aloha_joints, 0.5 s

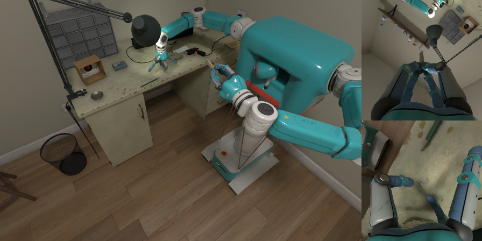R joints 6 84 -10 94 83 -83 104, 359 -586 783, -1 -1 -100, -12 -99 1, 37, tips 0 -29 112, 96 0 109, 0 21 111, -97 0 108. L joints 88 54 -67 88 3 45 87, 488 10 1163, -14 -99 5, 14 -7 -99, 3, tips 0 8 122, 6 0 123, 0 -9 123, -5 0 123. Torso joints 356. Camera 881 372 1540, -37 -52 -77, -82 57 1
[1.534, 0.936, -1.172, 1.539, 0.058, 0.784, 1.520, 0.03, 0.000, 0.008, 0.122, 0.006, 0.000, 0.123, 0.000, -0.009, 0.123, -0.005, 0.000, 0.123, 0.108, 1.473, -0.182, 1.647, 1.457, -1.452, 1.813, 0.29, 0.000, -0.029, 0.112, 0.096, 0.000, 0.109, 0.000, 0.021, 0.111, -0.097, 0.000, 0.108, 0.356]

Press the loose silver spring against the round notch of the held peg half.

[1.534, 0.937, -1.172, 1.539, 0.058, 0.784, 1.520, 0.00, 0.001, -0.016, 0.103, -0.020, -0.004, 0.103, 0.002, 0.031, 0.077, 0.024, -0.005, 0.098, 0.098, 1.473, -0.181, 1.650, 1.451, -1.443, 1.829, 0.18, 0.000, -0.020, 0.111, 0.097, 0.000, 0.109, 0.000, 0.017, 0.110, -0.097, 0.000, 0.108, 0.356]
